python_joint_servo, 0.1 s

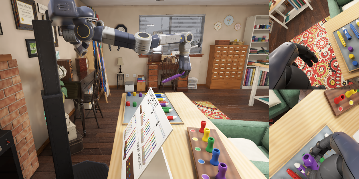R joints 32 80 -63 28 63 -92 101, 654 -367 280, 21 59 -78, -24 -74 -63, 17, tips 16 28 124, 24 59 126, 6 61 125, -10 43 56, -22 42 51. L joints 62 68 -49 115 69 -100 16, 444 248 427, 0 0 -100, -94 34 0, 50, tips 15 -14 124, 24 -80 126, 6 -79 125, -10 -40 66, -21 -39 60. Torso joints 776. Base. Camera -167 -1124 496, 49 82 -29, 86 -51 -1
right.servo_j([0.557, 1.402, -1.102, 0.489, 1.107, -1.607, 1.771])
right.gripper.move(0.017)
right.move_thumb(0.016, 0.028, 0.124)
right.move_index(0.024, 0.059, 0.126)
right.move_middle(0.006, 0.061, 0.125)
right.move_ring(-0.010, 0.043, 0.056)
right.move_little(-0.022, 0.042, 0.051)
left.servo_j([1.075, 1.182, -0.855, 2.013, 1.212, -1.745, 0.276])
left.gripper.move(0.050)
left.move_thumb(0.015, -0.014, 0.124)
left.move_index(0.024, -0.080, 0.126)
left.move_middle(0.006, -0.079, 0.125)
left.move_ring(-0.010, -0.040, 0.066)
left.move_little(-0.021, -0.039, 0.060)
torso.move(0.776)
base.move(0.000, 0.000, 0.000)

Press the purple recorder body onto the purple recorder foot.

right.servo_j([0.630, 1.382, -1.113, 0.587, 1.075, -1.606, 1.819])
right.gripper.move(0.002)
right.move_thumb(0.018, 0.054, 0.115)
right.move_index(0.021, 0.044, 0.121)
right.move_middle(0.005, 0.049, 0.120)
left.servo_j([1.075, 1.183, -0.854, 2.015, 1.213, -1.746, 0.278])
left.move_thumb(0.015, -0.015, 0.124)
